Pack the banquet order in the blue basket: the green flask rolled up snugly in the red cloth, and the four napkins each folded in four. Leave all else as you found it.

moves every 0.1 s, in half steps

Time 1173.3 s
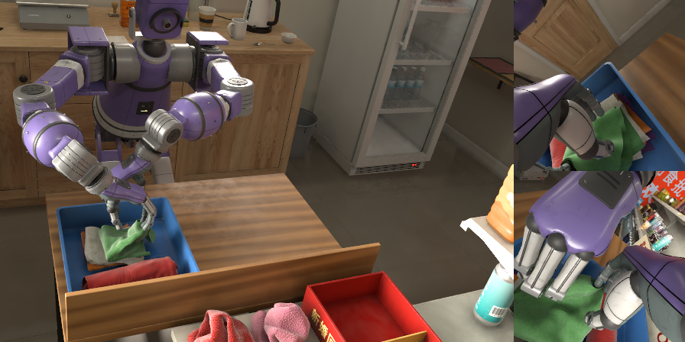C531 R457699502513599496592490537040t515519624i521575626m504574625r488575622e387655551 L450699523514599494592489537040t515481624i521426626m504425625r488425622e511648591

hold
hold
hold
hold
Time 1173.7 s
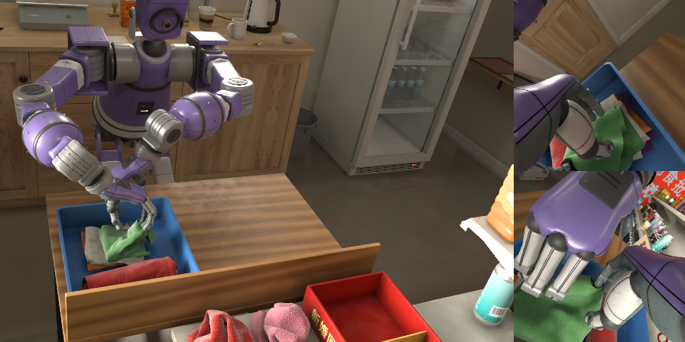C531 R457699502513599496592490537040t515519624i521575626m504574625r488575622e387655551 L450699523514599494592489537040t515481624i521426626m504425625r488425622e511648591

hold
hold
hold
hold
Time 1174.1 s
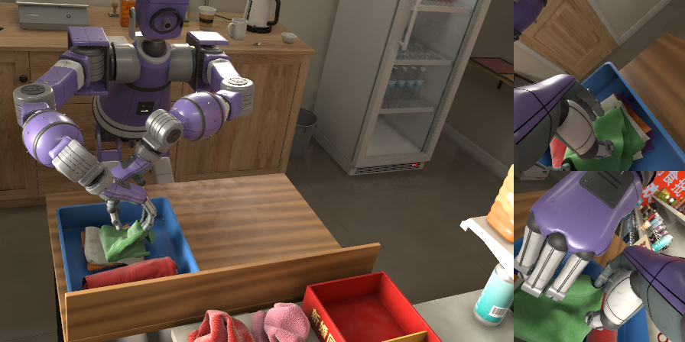C531 R457699502513599496592490537040t515519624i521575626m504574625r488575622e387656551 L450699523514599494592489537040t515481624i521426626m504425625r488425622e511648591

hold
Rt500504500i500496500m500497500r500496500 Lt500503501i500497500m500497500r500496500
Rt500506500i500494500m500495500r500495500 Lt500505501i500495500m500495500r500495500
Ri500494500r500495500 Lt500504500
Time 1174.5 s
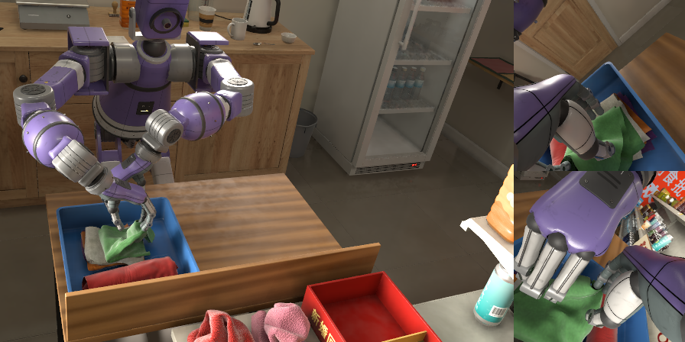C531 R457699502513599496592490537032t515523624i521570626m504570625r488571622e387656551 L450699523514599494592489537047t515484625i521422626m504422625r488422622e511648591

Rt500505500i500494500m500495500r500494500
Rt500504500i500494500m500495500r500494500
Rt500504500i500494500m500495500r500494500
Rt500505500i500494500m500495500r500494500
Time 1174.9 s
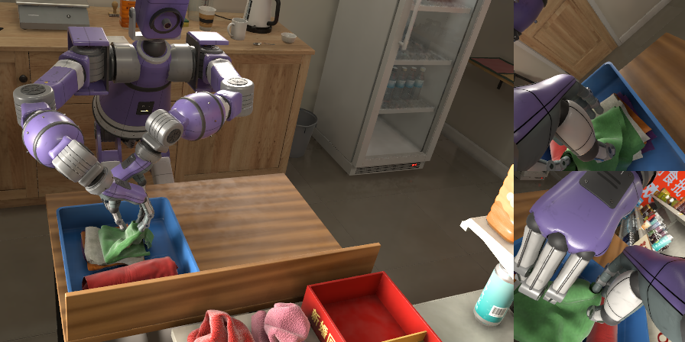C531 R457699502513599496592490537020t515528625i521563626m504564625r488564622e387656551 L450699523514599494592489537050t515485624i521421625m504420625r488421622e511648591

Rt500505500i500494500m500495500r500494500
Rt500505500i500493500m500495500r500494500
Rt500505500i500493499m500495500r500494500
Rt500505500i500493499m500495500r500494500
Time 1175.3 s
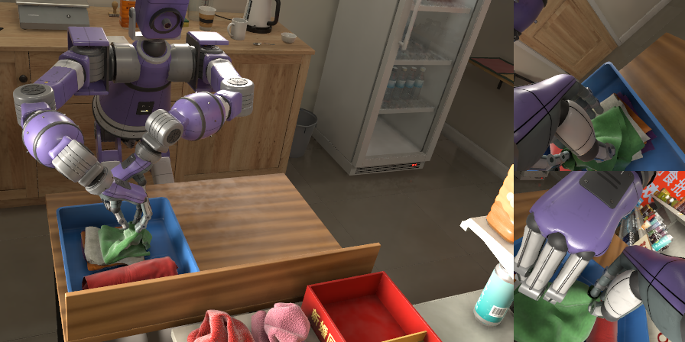C531 R457699502513599496592490537007t515534625i521555625m504558625r488556622e387656551 L450699523514599494592489537050t515485624i521421625m504420625r488421622e511648591

Rt500505500i500494500m500495500r500494500
Rt500505500i500495500m500495500r500494500
Rt500505500i500494499m500495500r500494499
Rt500506499m500495500
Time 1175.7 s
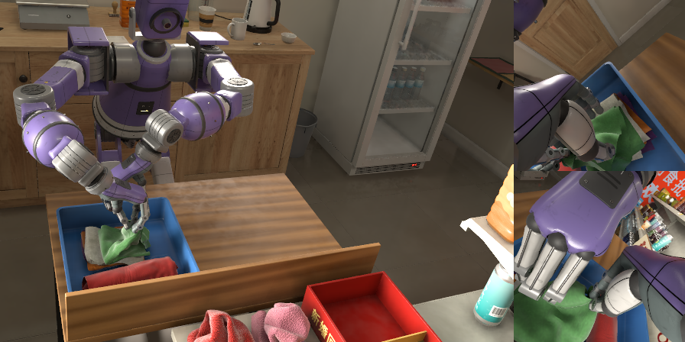C531 R457699502513599496592490537000t515537625i522551626m504552625r488548622e387656551 L450699523514599494592489537050t515485624i521421625m504420625r488421622e511648591

Rt500508499m500495500
Rt500506499i499496499m500500499r500499500
Rt501513496i499491497m500499499
Rt502520492i498486495m500497498
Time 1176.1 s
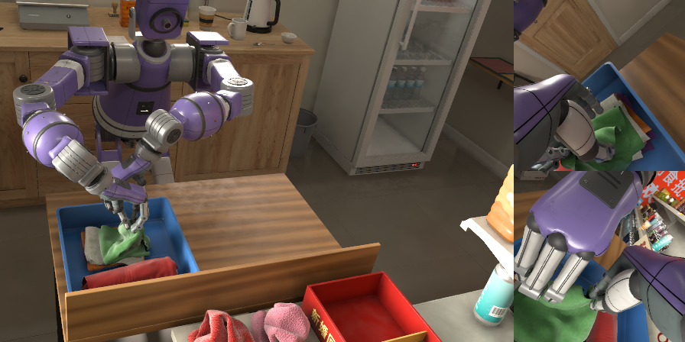C531 R457699502513599496592490537000t514539625i522552626m504549625r488547621e387656551 L450699523514599494592489537050t515485624i521421625m504420625r488421622e511648591

Rt503524490i498484494m500495498
hold
R503502500m501496498 L502496501
R504502501 L500492503
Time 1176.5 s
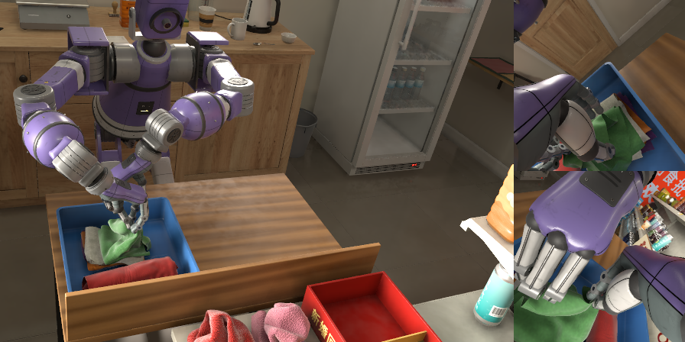C531 R457699502513599496592490537000t512542624i526547625m504548625r488547621e387656551 L450699523514599494592489537050t515485624i521421625m504420625r488421622e511648591

L500490503e502488501
R503502503i494489496e500494500 L500488503e503486503
R503502503 L502486504
R504500501 L502482504
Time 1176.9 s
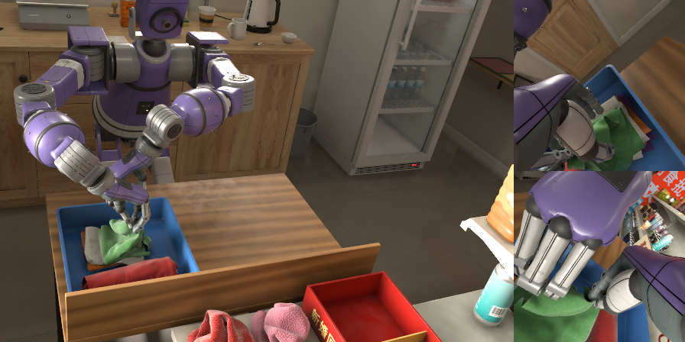C531 R458699502513599496592490537000t511543624i523550625m504550625r488547621e388655551 L450696524514599494592489537050t515485624i521421625m504420625r488421622e511645591

R504502501t506520492i496487494 L502484504
Ri497486494 L502482504
R502500501 L500484506
R502500501 L500484506
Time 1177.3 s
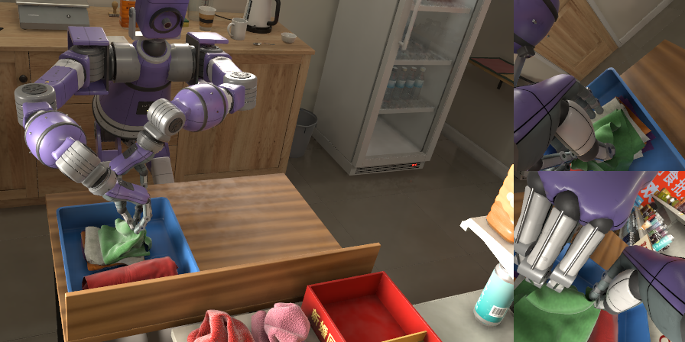C531 R459700503513599496592490537000t510543624i522550626m504551626r488547621e388655551 L450693525514599494592490537050t515485624i521421625m504420625r488421622e512644592

L502486504
L502486504
hold
hold
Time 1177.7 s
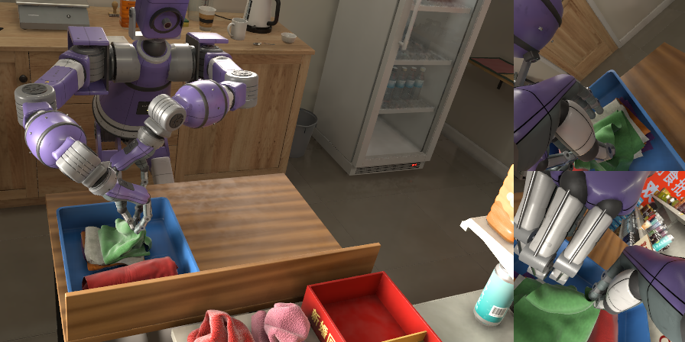C531 R459700503513599496592490537000t511543624i523550626m504551626r488547621e388655551 L451691525514599494592489537050t515485624i521421625m504420625r488421622e513642592

hold
hold
hold
hold
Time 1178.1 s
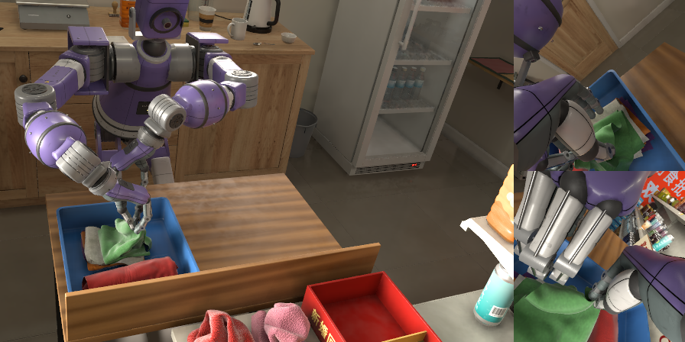C531 R459700503513599496592490537000t511543624i523550626m504551626r488547621e388655551 L451691525514599494592489537050t515485624i521421625m504420625r488421622e513642592

hold
hold
hold
R497490500 L506490505497500500500
R493478499499500502500 L512480513496500502500
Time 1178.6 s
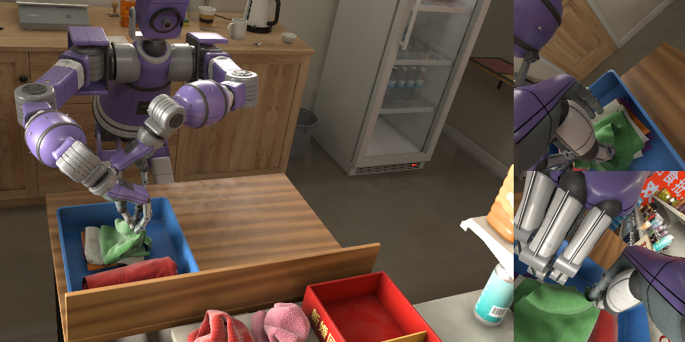C531 R459699503513599496592490537000t511543624i523550626m504551626r488547621e388655551 L451690525514599494592490537050t515485624i521421625m504420625r488421622e514642592

R491470498 L518472519493500502500
R493470499499500504500 L518474519493500502500
R493470499 L520476517493500502500e533478520
R494470500499500504500e500480500 L518478516496500502500e528484516
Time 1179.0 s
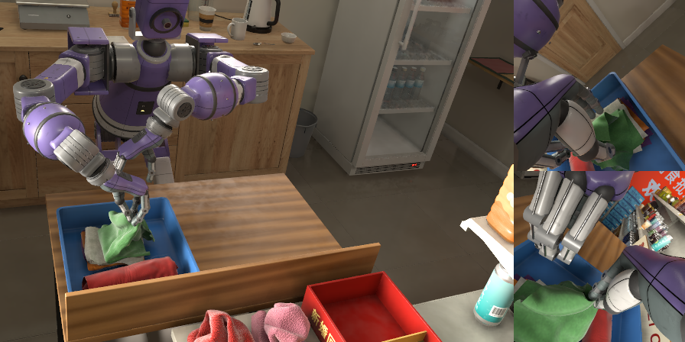C531 R457693502511599495592492537000t511543624i523550626m504551626r488547621e387652551 L454685529512599488592493538050t515485624i521421625m504420625r488421622e521638596

R494468500e502478501 L520478517496500502500e530488521
R497464500499500502500 L518476519495500503500
R497468503500500503500 L521482518493500502500
R499462502 L520478517493500502500
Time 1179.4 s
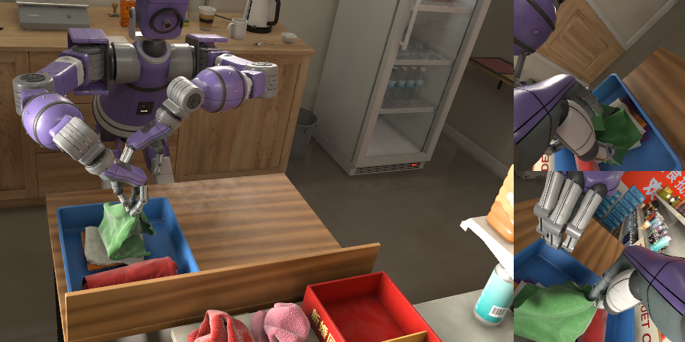C531 R456686502509599494593494537000t511543624i523550626m504551626r488547621e387648551 L459680532511598484592496538050t515485624i521421625m504420625r488421622e527636600

R499462502497500503500 L520480517494502500500
R499462502 L520480520493502499500
R500460503500500503500 L520482520493500499500
R500460503500500503500 L521482518493500499500
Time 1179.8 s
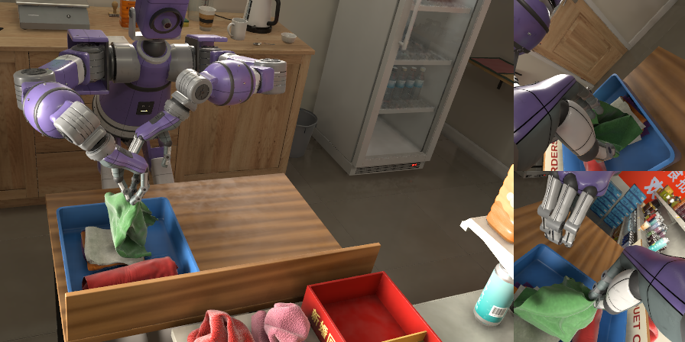C531 R456678503507600493593496537000t511543624i523550626m504551626r488547621e388644551 L463676536511597479593498537050t515485624i521421625m504420625r488421622e533634605

R502458504 L522484517494500498500
R502456504499500502500 L521482518493500496500
R502454504499500504500e512468505 L523482520491500498500e525484529
R502454504 L524484521493500499500
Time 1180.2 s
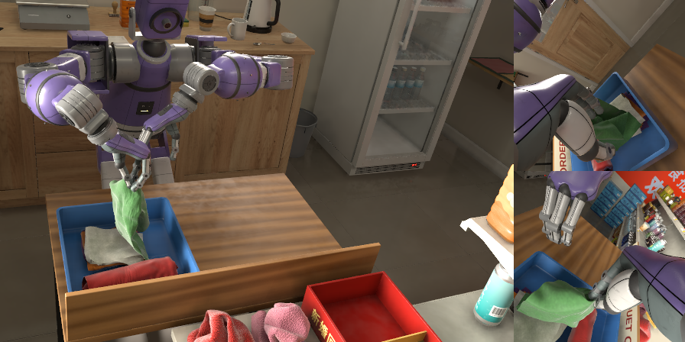C531 R456669504505600493593498537000t511543624i523550626m504551626r488547621e391639552 L467672540512596474593499537050t515485624i521421625m504420625r488421622e538632610

R503456505 L525486519493500499500
R502456504499500502500 L524484518493500499500
R502454504 L525484519491500498500
R503450505499500502500 L530484521490500496500
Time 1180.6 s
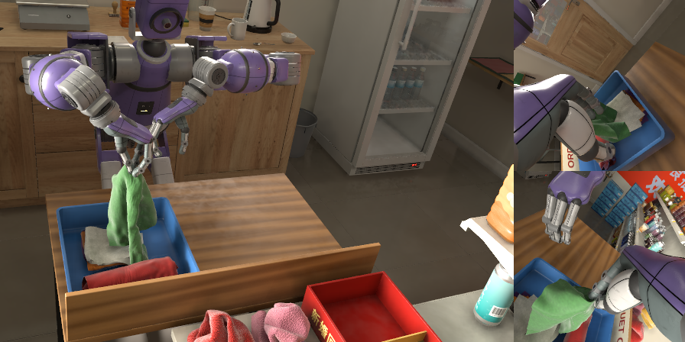C531 R456660504504600492593499537000t511543624i523550626m504551626r488547621e393634553 L472669543513594468593500538050t515485624i521421625m504420625r488421622e543631616

R508446507 L531486522490500496500
R509444508497500500500 L533486523490500496500
R512442510 L534486522488500495500
R514442512497500500500 L536484523488500495500e526496541
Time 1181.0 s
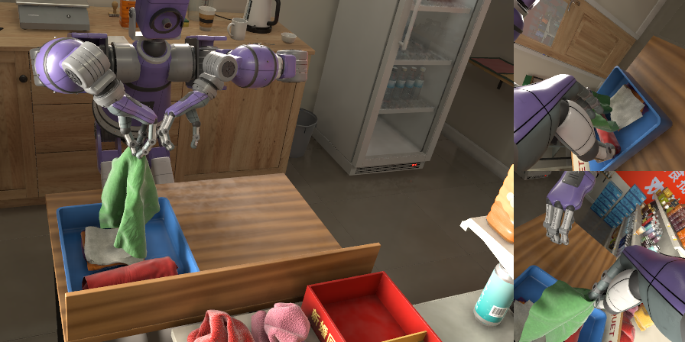C531 R458648506504599491593500537000t511543624i523550626m504551626r488547621e399628554 L479666548516591461593500538050t515485624i521421625m504420625r488421622e549631623

R518448513497500500500 L537486524488500495500e524492545
R519456514 L538488523488500495500e523496544
R522464514498500499500 L537490521490500494500e523504541
R525472517497500497500 L535488520488500495500
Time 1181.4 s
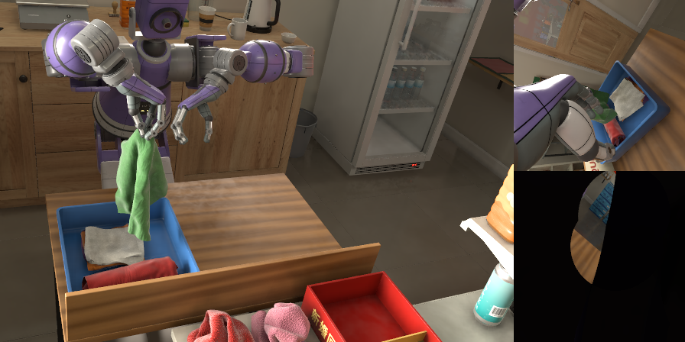C531 R461639508504599489593500537000t511543624i523550626m504551626r488547621e405622557 L486664552518587454593500538050t515485624i521421625m504420625r488421622e554631632

R534480522 L535490520488500495500
R541482525 L537490521488500495500
R552486529498500499500e518484507 L537492521490500494500
R560488531 L537492521488500495500
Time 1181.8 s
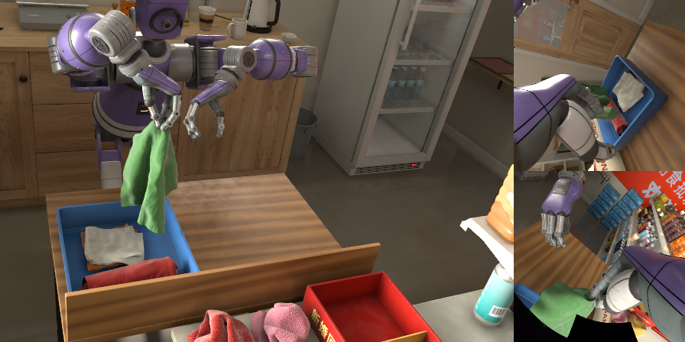C531 R470635514505599488593500537000t511543624i523550626m504551626r488547621e407620558 L495661556522581446593500538050t515485624i521421625m504420625r488421622e559633641

R562488532497500497500 L534492522490500496500
R563490534 L534494519490500496500
R562494532 L532496518490500494500
R560498531497500500500 L530496518490500494500
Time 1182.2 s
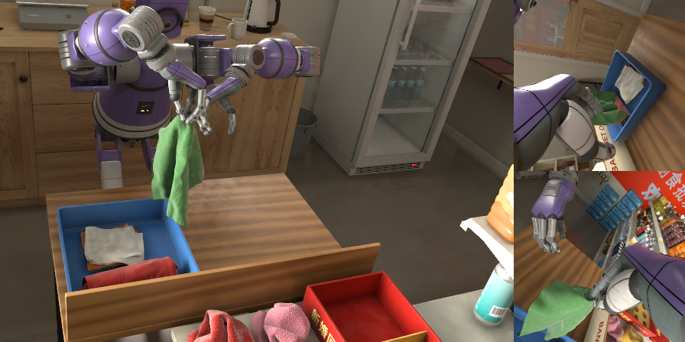C531 R483633521506599486593500537000t511543624i523550626m504551626r488547621e413618560 L502659560524576440593500537050t515485624i521421625m504420625r488421622e562636650

R554500529 L527496515490500496500
R553500527498500499500 L525498514493500499500
R551504526498500499500 L525498514494500498500
R551508526497500497500e525496508 L524498513494500498500
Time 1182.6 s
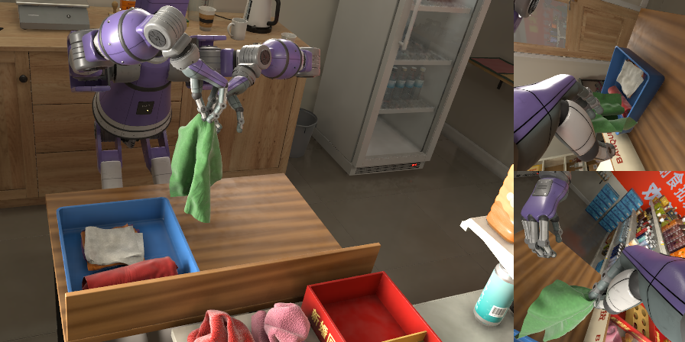C531 R494633526506599485593500537000t511543624i523550626m504551626r488547621e420618562 L507659563526572435593500537050t515485624i521421625m504420625r488421622e564639657

R551510526e525496511 L522498514493500496500e505506531
R550510528e528498511 L521498513493500496500
R550512525498500499500e529502509 L519498511493500496500
R550518525 L519500511494500498500
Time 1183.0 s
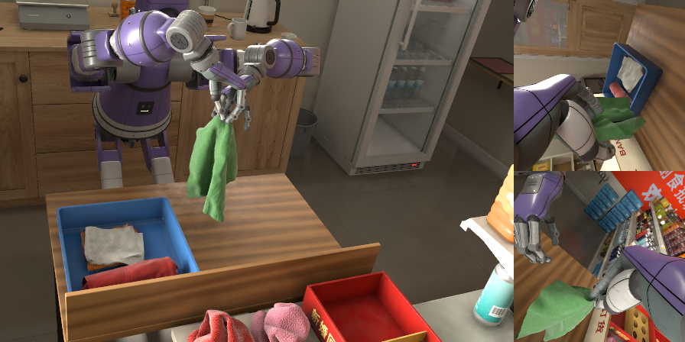C531 R505635532507598484593500538000t511543624i523550626m504551626r488547621e425618564 L512658565528567431593500537050t515485624i521421625m504420625r488421622e564641663

R548520524498500499500 L518500510494500498500
R546520524498500499500 L515500507494500498500
R529512515 L509500505
R512504505
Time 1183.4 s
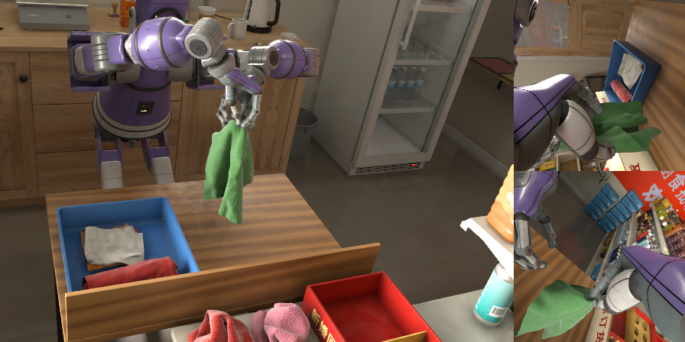C531 R514639536507598483593500538000t511543624i523550626m504551626r488547621e430619566 L515658567529564429593500537050t515485624i521421625m504420625r488421622e565642667

hold
hold
hold
hold
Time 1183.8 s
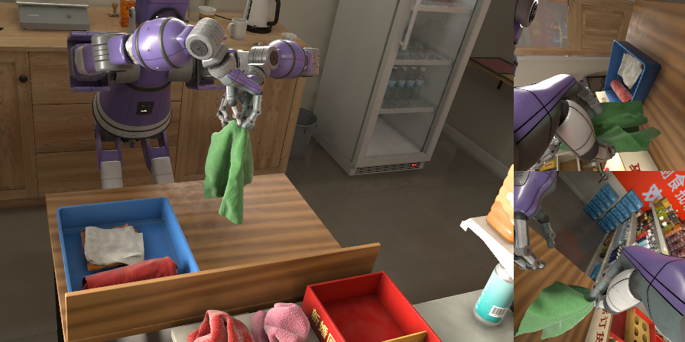C531 R514639536508598483593500538000t511543624i523550626m504551626r488547621e431620566 L515658567529565429593500537050t515485624i521421625m504420625r488421622e565642667

hold
hold
hold
hold
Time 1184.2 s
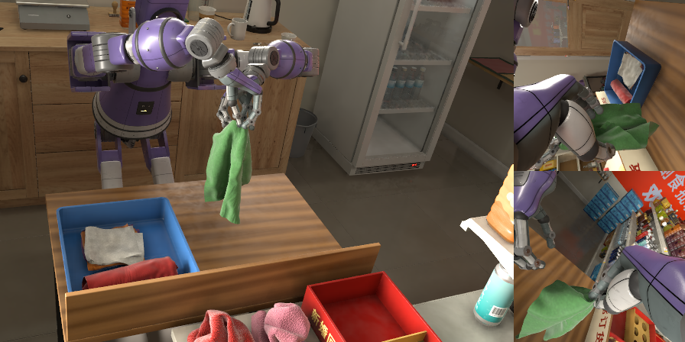C531 R514639536508598483593500538000t511543624i523550626m504551626r488547621e430620566 L515658567529565429593500537050t515485624i521421625m504420625r488421622e565642667

hold
hold
hold
hold
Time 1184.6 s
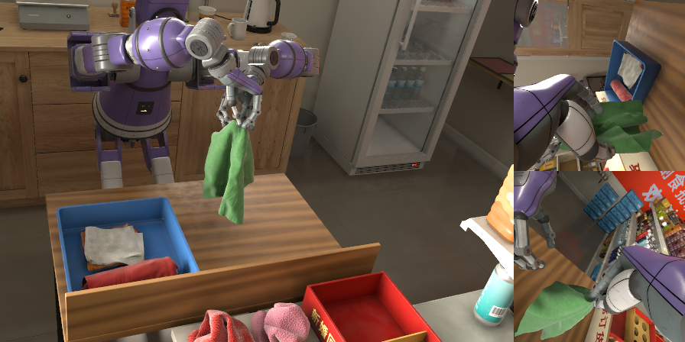C531 R514639536508598483593500538000t511543624i523550626m504551626r488547621e430620566 L515658567529565429593500537050t515485624i521421625m504420625r488421622e565642667

hold
hold
hold
hold
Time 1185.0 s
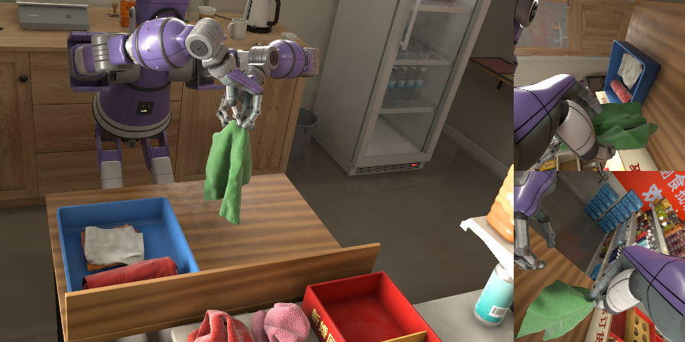C531 R514639536508598483593500538000t511543624i523550626m504551626r488547621e430620566 L515658567529565429593500537050t515485624i521421625m504420625r488421622e565642667

hold
hold
hold
hold
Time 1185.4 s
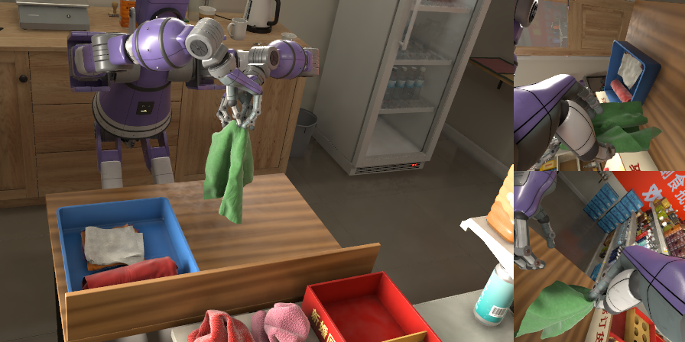C531 R514639536508598483593500538000t511543624i523550626m504551626r488547621e430620566 L515658567529565429593500537050t515485624i521421625m504420625r488421622e565642667

hold
hold
hold
hold
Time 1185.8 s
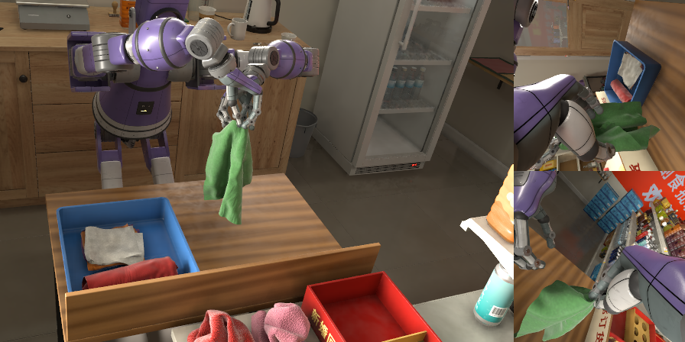C531 R514639536508598483593500538000t511543624i523550626m504551626r488547621e430620566 L515658567529565429593500537050t515485624i521421625m504420625r488421622e565642667

hold
hold
hold
hold
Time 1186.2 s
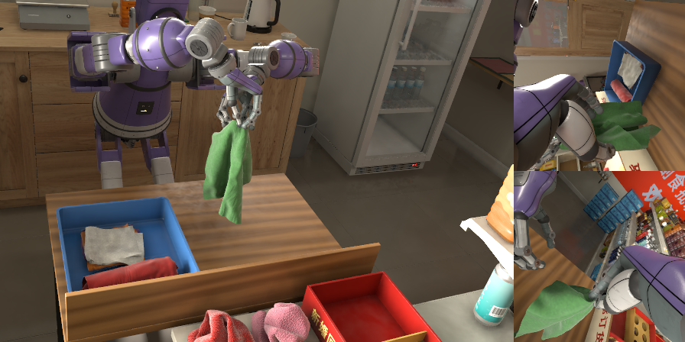C531 R514639536508598483593500538000t511543624i523550626m504551626r488547621e430620566 L515658567529565429593500537050t515485624i521421625m504420625r488421622e565642667

hold
hold
hold
hold
hold
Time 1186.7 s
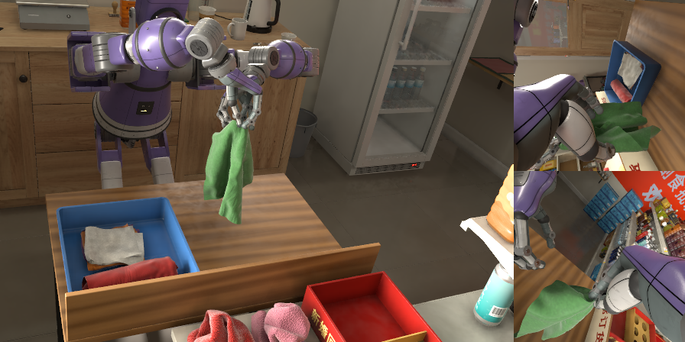C531 R514639536508598483593500538000t511543624i523550626m504551626r488547621e430620566 L515658567529565429593500537050t515485624i521421625m504420625r488421622e565642667

hold
hold
hold
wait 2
L506498502505494512500t500494500i500505500m500505500r500505500
